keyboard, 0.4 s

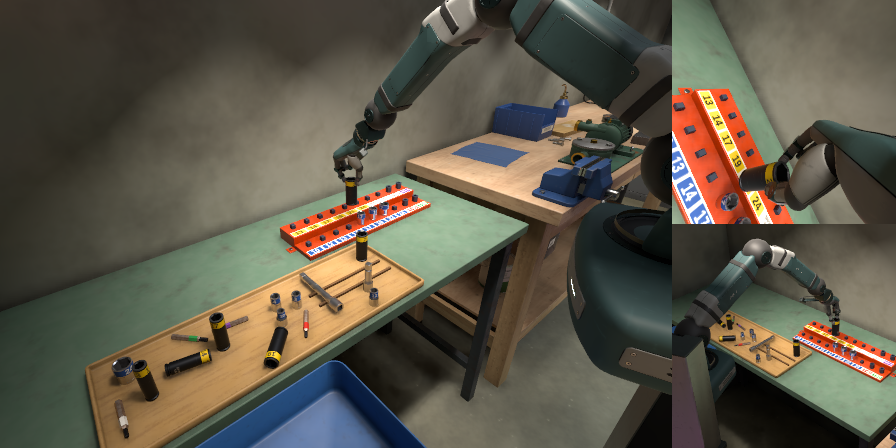R 32 397 960, 15 97 19, -80 1 60, 16, tips 15 26 124, 16 69 125, 7 45 62. Base. Camera 554, -1 49 87, 100 3 0

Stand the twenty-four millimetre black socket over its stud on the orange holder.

> d11 f2 w57 e4 x15
